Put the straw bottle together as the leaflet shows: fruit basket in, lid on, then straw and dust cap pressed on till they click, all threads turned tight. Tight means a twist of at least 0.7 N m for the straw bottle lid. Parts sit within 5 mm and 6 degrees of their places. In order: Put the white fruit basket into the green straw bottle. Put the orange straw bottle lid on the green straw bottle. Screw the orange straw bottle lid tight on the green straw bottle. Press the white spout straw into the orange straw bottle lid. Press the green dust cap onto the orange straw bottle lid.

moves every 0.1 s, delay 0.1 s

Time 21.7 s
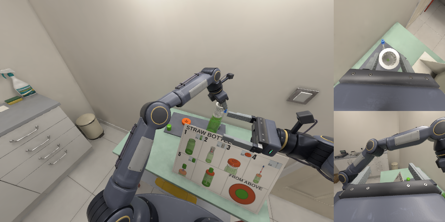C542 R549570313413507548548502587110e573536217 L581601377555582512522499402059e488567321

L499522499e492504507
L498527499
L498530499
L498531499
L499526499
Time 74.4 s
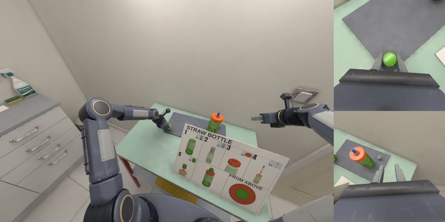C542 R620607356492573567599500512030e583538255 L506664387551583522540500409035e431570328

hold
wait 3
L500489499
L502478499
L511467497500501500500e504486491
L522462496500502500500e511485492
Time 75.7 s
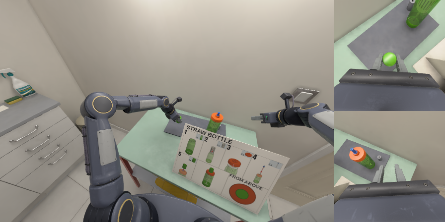C542 R620607356492573567599500512030e583538255 L524638384552583520535500406035e440560323

L546464493500504499500
L548464492501505499500
L548465492501505500500
L548468492500504500500
L549470493500504499500e538509505
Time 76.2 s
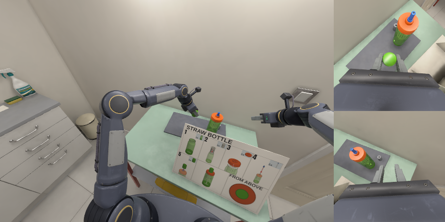C542 R620607356492573567599500512030e583538255 L548620381553583516528500404035e455558323

L549473493500504499500e540512505
L545477493501503500500e541513503
L536482494501502500500e535511500
L525488495
L512494498500501499500
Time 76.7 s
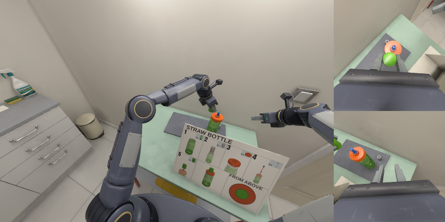C542 R620607356492573567599500512030e582538255 L571608378554583513523500403035e475563324

hold
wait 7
L498499499
hold
L498498499
L498499499
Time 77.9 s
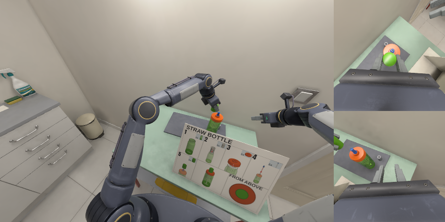C542 R620607356492573567599500512030e582538255 L573607378555583512522500402035e478564323

hold
L500499499
L507499498
L515500497
L520502497
L519504498
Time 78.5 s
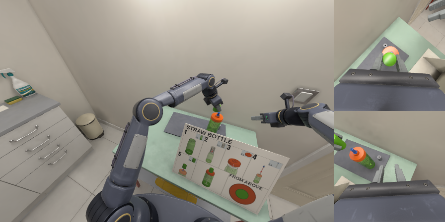C542 R620607356492573567599500512030e583538255 L577607377555583512522500402035e481565323

L512507498
L505510499
L501512499
L499514500
L499516499
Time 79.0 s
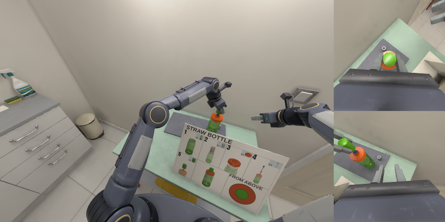C542 R620607356492573567599500512030e582538255 L582612377555583512522500402035e486569323

L498516499
L498513498
L498509499
L499506500
L499506499
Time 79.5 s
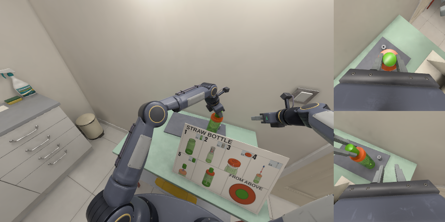C542 R620607356492573567599500512030e582538255 L582619377555583512522500402035e485569325

L498507499
L498509499500500501500
hold
hold
L499506499
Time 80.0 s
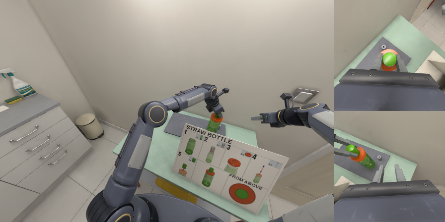C542 R620607357492573567599500512030e583538256 L582620377555582513522500402035e485570325

L499503499
L498500499
L498498499
hold
hold
hold
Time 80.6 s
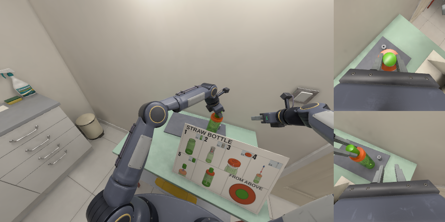C542 R620607356492573567599500512030e582538255 L582620377554583512522500402035e485570325

hold
hold
hold
hold
L499499499500500500515
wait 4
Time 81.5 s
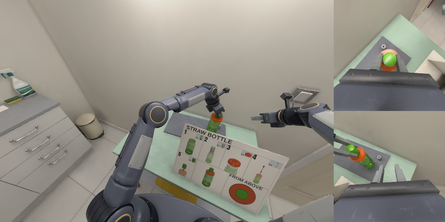C542 R620607356492573567599500512030e582538255 L582620377554583512522500402043e486570325

hold
L498498499
L496492498
L493483498
L489474497
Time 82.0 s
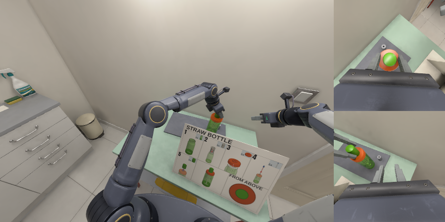C542 R620607356492573567599500512030e582538255 L581618377554583512522500402050e485569324

L484470496
L476471494
L468474492e469481496
L463477491
L462480490
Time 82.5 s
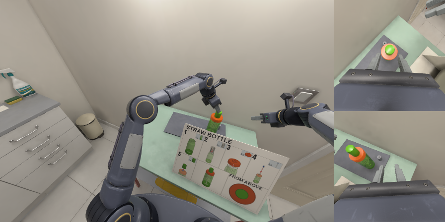C542 R620607356492573567599500512030e582538255 L571605374554583512522500402050e477561322

L470485492
L479490494
L489495497
hold
hold
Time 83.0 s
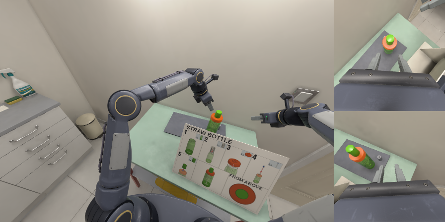C542 R620607356492573567599500512030e583538255 L560599372554583512522500402050e464554318

hold
hold
hold
hold
hold
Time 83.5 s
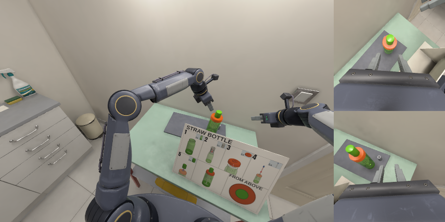C542 R620607356492573567599500512030e583538255 L560599372554583512522500402050e464554318

hold
hold
